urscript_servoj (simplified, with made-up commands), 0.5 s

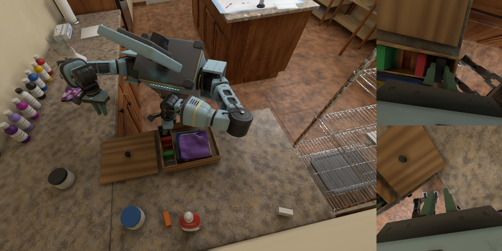R joints 143 49 -79 115 108 -105 60, 441 -221 1094, 16 0 -99, 16 -99 2, 22. L joints 132 36 -86 131 95 -79 36, 378 67 965, 13 -24 -96, -87 -49 0, 19. Torso joints 359. Base. Camera 825 398 1763, -53 -23 -82, -32 95 -5
right: servoj([2.5029, 0.8614, -1.3763, 2.0060, 1.8789, -1.8357, 1.0390])
right: rq_move(204)
left: servoj([2.3027, 0.6327, -1.5060, 2.2935, 1.6594, -1.3746, 0.6236])
left: rq_move(212)
set_torso([0.359])
set_base([0.000, 0.000, 0.0000])

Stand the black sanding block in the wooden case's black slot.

left: servoj([2.2782, 0.6330, -1.5251, 2.3026, 1.6210, -1.3624, 0.6309])
left: rq_move(220)
set_base([0.000, 0.000, -0.0006])
